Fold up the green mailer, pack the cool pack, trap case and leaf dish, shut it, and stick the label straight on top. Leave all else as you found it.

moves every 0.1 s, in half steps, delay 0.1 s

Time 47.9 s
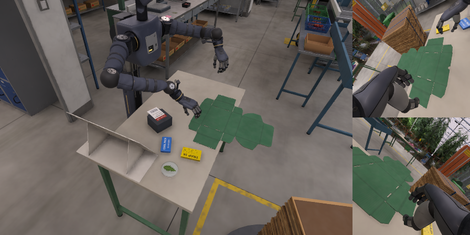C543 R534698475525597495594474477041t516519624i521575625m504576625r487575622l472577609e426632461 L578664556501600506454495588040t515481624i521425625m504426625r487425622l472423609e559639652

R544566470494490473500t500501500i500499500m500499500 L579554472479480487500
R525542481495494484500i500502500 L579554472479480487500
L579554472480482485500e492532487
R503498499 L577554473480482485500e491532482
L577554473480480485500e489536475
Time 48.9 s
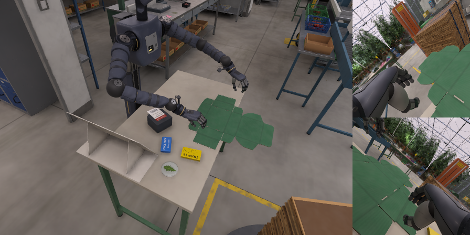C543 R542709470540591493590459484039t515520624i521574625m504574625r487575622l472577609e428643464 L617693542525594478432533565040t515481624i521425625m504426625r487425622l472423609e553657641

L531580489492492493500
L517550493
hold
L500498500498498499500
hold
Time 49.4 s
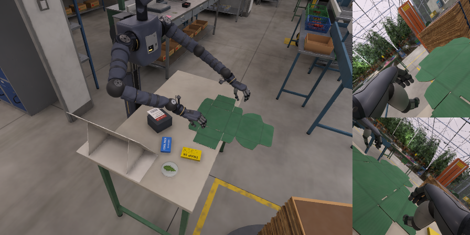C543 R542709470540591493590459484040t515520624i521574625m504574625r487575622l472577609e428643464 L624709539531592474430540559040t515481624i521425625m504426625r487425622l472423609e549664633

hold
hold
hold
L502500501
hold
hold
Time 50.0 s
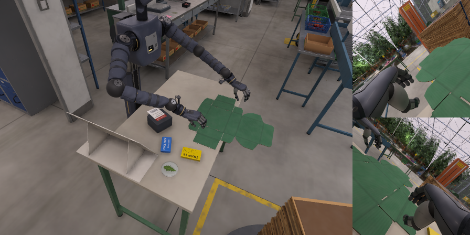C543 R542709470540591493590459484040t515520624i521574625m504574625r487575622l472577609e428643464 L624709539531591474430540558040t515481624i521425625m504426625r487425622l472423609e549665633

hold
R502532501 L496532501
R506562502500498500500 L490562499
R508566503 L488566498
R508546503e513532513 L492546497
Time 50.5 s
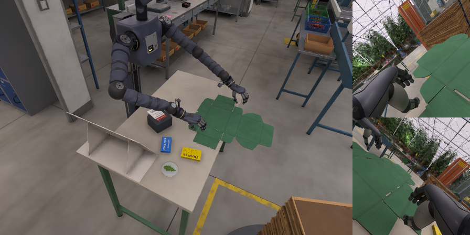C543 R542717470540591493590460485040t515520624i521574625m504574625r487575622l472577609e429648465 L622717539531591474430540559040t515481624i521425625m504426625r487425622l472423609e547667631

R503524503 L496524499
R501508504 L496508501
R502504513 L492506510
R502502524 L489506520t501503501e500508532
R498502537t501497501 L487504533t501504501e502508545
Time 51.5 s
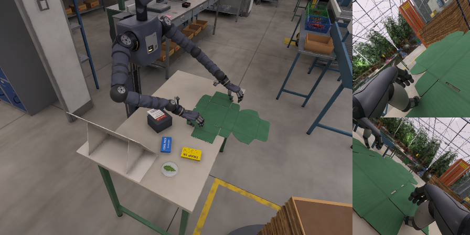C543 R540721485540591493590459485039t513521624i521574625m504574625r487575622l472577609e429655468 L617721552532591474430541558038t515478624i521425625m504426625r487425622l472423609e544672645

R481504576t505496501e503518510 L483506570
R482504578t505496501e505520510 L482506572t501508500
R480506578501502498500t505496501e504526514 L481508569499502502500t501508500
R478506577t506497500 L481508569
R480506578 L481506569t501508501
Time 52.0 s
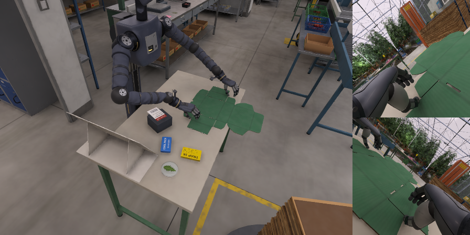C543 R535721503540591492590459483040t513520625i521574625m504574625r487575622l472577609e429660470 L613721570531591473431541559039t515480624i521425625m504426625r487425622l472423609e541671663

R483506575 L481506568
R483506570t506497501 L483508564502502501500t502508501
R484506566502502501500t507497501 L484508560
R486506561 L486508554
R486504552t507496501e515522518 L487508546499500502500
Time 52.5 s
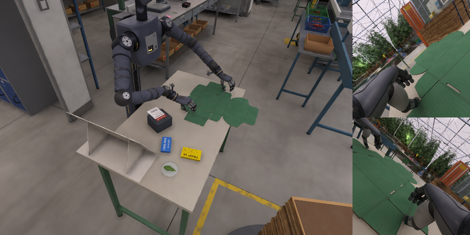C543 R531721521540591492589459482039t514520624i521574625m504574625r487575622l472577609e431667475 L609720587531591474431541560040t514481624i521425625m504426625r487425622l472423609e537667679

R490506543e514516513 L487508538
R493506533 L490508528
R497506522 L495508515t503508501
hold
R501506504 L497508501
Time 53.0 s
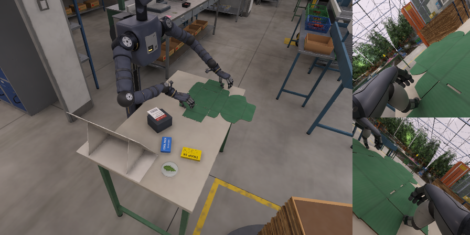C543 R529721529540591492590459482040t514519625i521574625m504574625r487575622l472577609e434671477 L607720594531591473431541560040t514481624i521425625m504426625r487425622l472423609e534664686

Rt507497500
hold
Lt504507501e490514499
Le480530495
Le471540492
Rt507497501 Lt504507500e468544489
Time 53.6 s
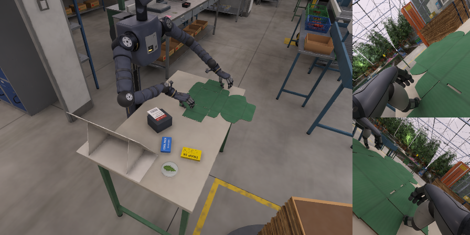C543 R529721529540591492590459483040t515519624i521574625m504574625r487575622l472577609e434671477 L607720594531591473431541560040t515481625i521425625m504426625r487425622l472423609e532666686

Le465548484
Le463550479
Le460552474
Rt507498500 Le460554469
Le458556462
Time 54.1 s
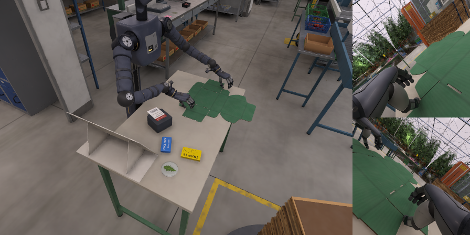C543 R529721529540591492590459483041t515519625i521574625m504574625r487575622l472577609e434671478 L608720594531591473431541560041t515481624i521425625m504426625r487425622l472423609e524678681

Le456556456
Le464544458
Rt507498501 Lt504506501
hold
hold
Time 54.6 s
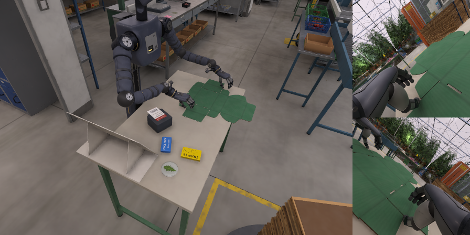C543 R529721529540591492590459483040t515519624i521574625m504574625r487575622l472577609e434671477 L608720594531591473431541560041t515481624i521425625m504426625r487425622l472423609e515689673

Re496510507
Re479528518
Rt507499500e464544530
Re460548537
Rt506499500e461546542 Lt504506501
Re461546546
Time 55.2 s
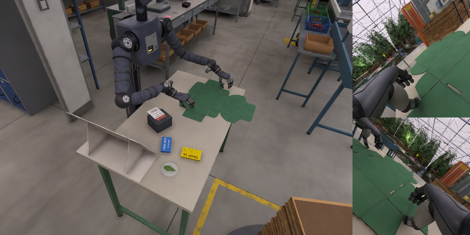C543 R528721529540591492590460482040t515519624i521574625m504574625r487575622l472577609e428677482 L608720595531591474431541560040t515481624i521425625m504426625r487425622l472423609e515689673

Re462546550
Re462546555
Re466544558
Re471538556
hold
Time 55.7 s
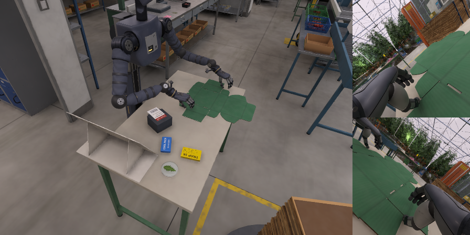C543 R528721529540591492590460483040t515519624i521574625m504574625r487575622l472577609e418688494 L608720595531591473431541560040t515481625i521425625m504426625r487425622l472423609e515689673

Lt504506500
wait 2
Rt505499501
R499496502t505491501i500508500m500507500r500507499l500506500 L499498496t504513500i500493500m500493500r500493500l501496500
R494474494500500500500t506480500i500516500m500516500r500515500l500514499 L509472492t504523499i500485500m500485500r500485500l500486500
R499458496499496502500t505474498i500519500m500519500r500517500l500517498 L523456481499496502500t504524498
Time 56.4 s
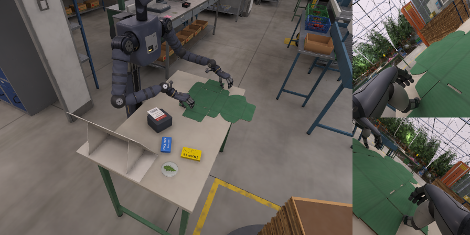C543 R528720529540591492590460482043t517517625i521576625m504576625r487576622l472579609e416690497 L608720594531591474431541560044t515483624i521424625m504424625r487423622l472422609e515689673

R518458515499486510500t499483499r500513500 L549464455501484503500t500511499l500492499
R538472536498478518500t495496500 L565488431504476506500t497497501i500498500
R550486545499472523500t494504501i500501500 L576502420506472508500t496492501
R554496548498472525500l500501500 L576508418504472508500t498493501
R552496551499472523500 L574508419504472506500
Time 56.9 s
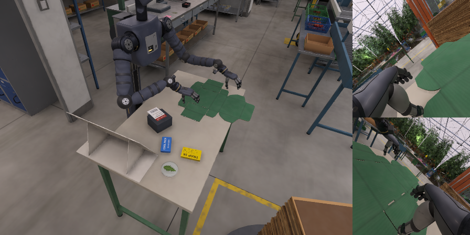C543 R534713535530595496595470496083t517496625i521594625m504595625r487594622l472595607e430687493 L621715582530593480421536550074t516499624i521411625m504411625r487410622l472408608e525690652

R552494551499472523500t500502500 L569506420504472506500
R553496550499472523500 L566506423504474506500e554432390
R553500550499472523500 L555506438504480506500e548430415
R551508549499472521500 L531502470504488501500e527458452
R542522544500478519500 L507500492
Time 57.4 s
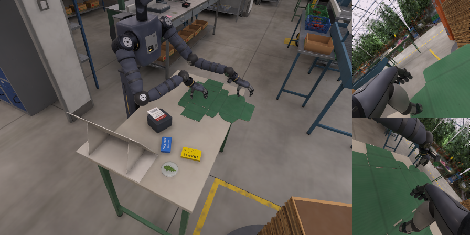C543 R548712548509600500597492522080t515500625i521594625m504595625r487594622l472595607e456681496 L638717562527596490410529532070t515496625i521411625m504411625r487410622l472408608e537676621

R523544527501488511500
R506556508
R499552497
R499536497501500498500
hold
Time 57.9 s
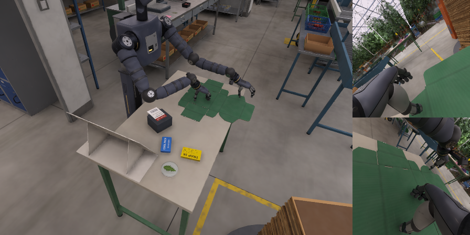C543 R553723554500600500595500532080t515500625i521594625m504595625r487594622l472595607e464680502 L639717561528596491409529530070t515496625i521411625m504411625r487410622l472408608e538675619

hold
hold
Rm501502501
Rt500501500
R496516499
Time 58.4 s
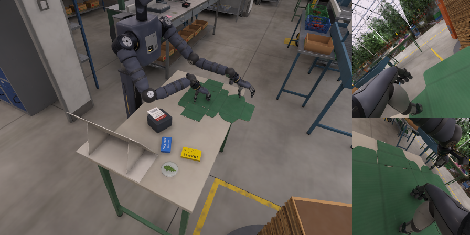C543 R554723554501600500595499532080t515499625i521594625m504593625r487594622l472595607e464681502 L639717561528596491409529530070t515496625i521411625m504411625r487410622l472408608e538675619

Lt510494501i500494499m500498500
Rm501503501 Lt539472496i502481496m500483501r500493499l499498499
Lt554447481i504461485m500461495r499480498l497493497
Lt542429463i505459478m501452486r497460488l492480489
Rm501504501 Lt504427454i503472481m501457478r496456479l490474483
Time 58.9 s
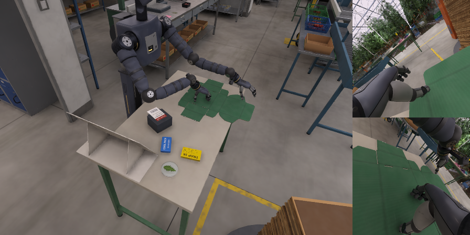C543 R554723554501600500595499532080t515499624i521594625m504593625r487594622l472595607e464681502 L639716561528596491409529530063t565459615i524381617m503382624r486395621l471406608e538675619

Rt500502500 Li502487489m501479486r497469480l491476481
Lt486478484i501493493m500491492r498490491
Rt499502500m501504501 Lt492493496i500501501m500500499l498494493
Rm501505501 Lt498499500i498522511m500514509r500507505l499499498
Lt502503503i497546512m500540514r502528513l502513508
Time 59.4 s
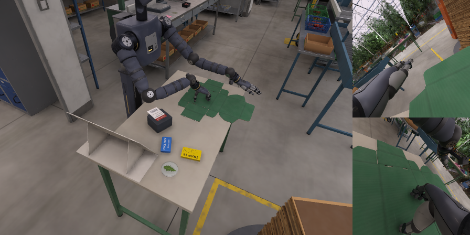C543 R554723554501600500595499532080t515499624i521594625m504593625r487594622l472595607e464681502 L639716561528596491409529530027t560398575i526362602m504352607r483360602l461379588e538675619

Lt505505504i497549502m500550508r504549509l505534511
Lt504505503i499535493m500546495r503551498l506543505
Lt503503502r502531493l504534496
Ll502517495
Rm501505500 Li500501499m500503498r500504497
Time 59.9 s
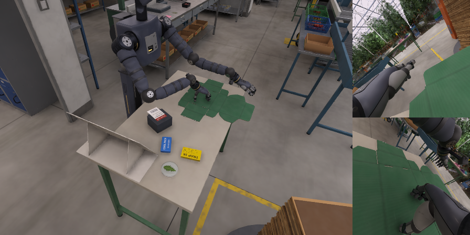C543 R554723554501600500595499532080t515499624i521594625m504594625r487594622l472595607e463681502 L639716561528596491409529530000t564404580i523419606m504414612r487419608l467426594e538675619

Rm501506500 Lt505504500l501504497
Lt508503491
Lt511504490
Lt531520488
Lt536530489
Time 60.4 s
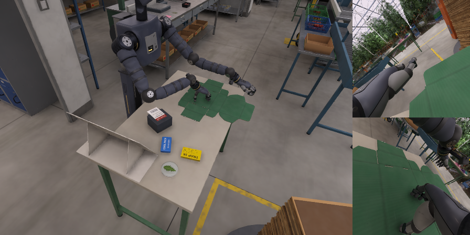C543 R554723554501600500595499532081t515499624i521594625m504595625r487594622l472595607e464681502 L639716561528596491409529530000t574408571i523419605m504415611r487422606l469432591e538675619

Rm500503501 Lt531531489
Lt520527489
Rt500502501 Lt514525489
Lt511524489
Lt508523489
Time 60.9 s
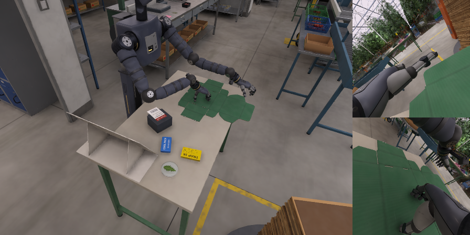C543 R554723554501600500595499532081t515499624i521594625m504595625r487594622l472595607e464681502 L639716561528596491409529530019t616452555i523419605m504415611r487422606l469432591e538675619

Rm500503501 Lt506524488
Lt503519491
Rt501500500
Rt500504500i500497500m500499500
Rt501509501i500495501m500498500
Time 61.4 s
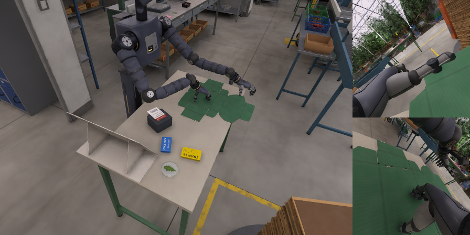C543 R554723554501600500595499532081t515499625i521594625m504595625r487594622l472595607e464681502 L639716561528596491409529530048t623480542i523419605m504415611r487422606l469432591e538675619

Rt501512501i500494501m500496500
Rt501509501i500498500m500497500 L504504499
Rt501507501i500499500
Rt501505500i500501500m500498500
Rt500504500
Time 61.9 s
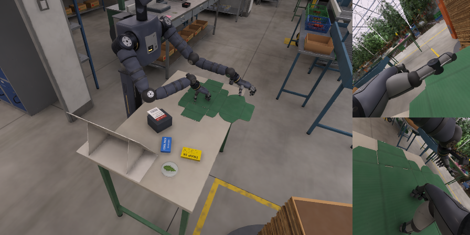C543 R554723554501600500595499533078t515499624i521590626m504594625r487594622l472595607e464681502 L639717561528596491409529530049t623482541i523419605m504415611r487422606l469432591e538675619

Rt500503500i500502500
Rm500499501 L500512500
Rt501502501i500502500 L498536499
Ri500503500 L497560501
L497568501500502500500
L494564500
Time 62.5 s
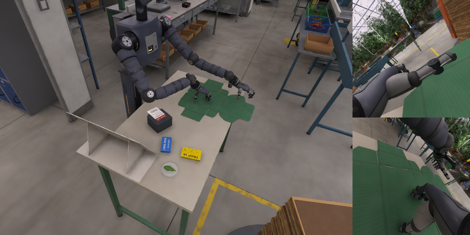C543 R554723554501600500595499533079t515499625i521593626m504594625r487594622l472595607e464681502 L639725562528596491409529530049t623482541i523419605m504415611r487422606l469432591e538675618

Rt501508500i500497500m500499500 L489554502
Rt501512500i500495500m500498500 L480542508
Rt501514500i500495500m500497500 L471522516
Rt501510501i500498500m500498500 L471498518
Rt500506501i500500501 L480466510
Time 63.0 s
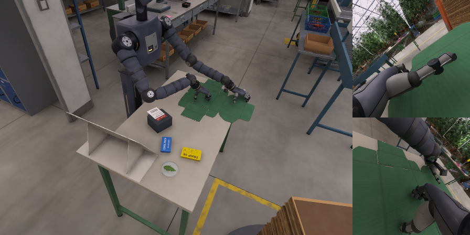C543 R554723554500600500595500533075t515502624i521590626m504594625r487594622l472595607e464681502 L633734564528596491410530531049t623482541i523419605m504415611r487422606l468430591e533681621

Rt500503501i500501500m500499501 L488442504499500502500
Rt500501501i500502500 L488426504l500501500e499510534
Rm500501500 L483418507i500503500e500508538
Rt501500500i500502500 L475410511499502497500
Rt500500499 L465406516497502495500
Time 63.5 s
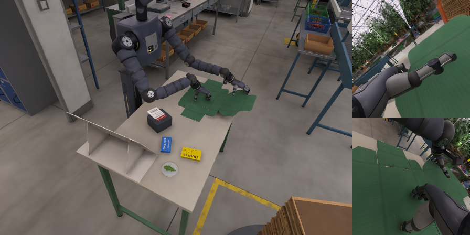C543 R554723554500600500595500533075t515502625i521592626m504592625r487594622l472595607e464681502 L629715567528596490410530531050t623482541i523418605m504415611r487422606l468431591e531685630

L454410523498500493500
L444414528499500491500
Rt500499500 L437420531499500491500
L429428535497500490500
L421438539497500490500
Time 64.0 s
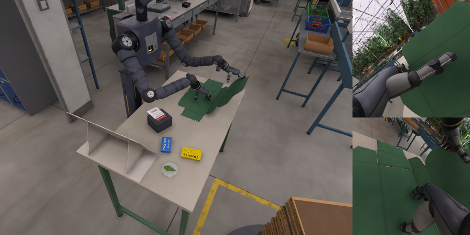C543 R554723554501600500595499533076t515502624i521592626m504592625r487594622l472595607e464681502 L615695573534593488412536530049t623482541i523419605m504415611r487422606l468431591e526689638

L414450541498500493500
Ri500501499 L411462544498500493500
L408476547498500493500
L406488546497500495500e437518561
Ri500501500 L408498547499500496500
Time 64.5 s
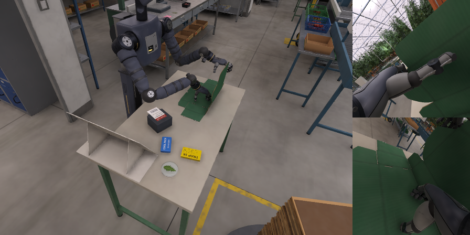C543 R554723554500600500595500533076t515502624i521593625m504592625r487594622l472595607e464681502 L592684585541590486415543529049t623482541i523420605m504415611r486421606l468431591e513696651

L411508546500500494500
L439512530499500496500
L509502492499500502500
L572496461502500507500
Rt501498500 L600496449503500510500
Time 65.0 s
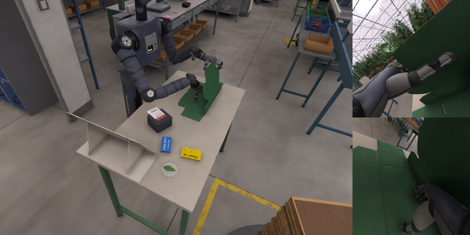C543 R553723554500600500595500533076t514503624i521594625m504593625r487594622l472595607e464681502 L580684591543589485416546529049t623482541i523420605m504415611r486421605l468431591e500699662

L600502449504500508500
Rm500502501 L594512452502500507500
L592526453502500507500
L589538454503500510500
L587548455503500510500
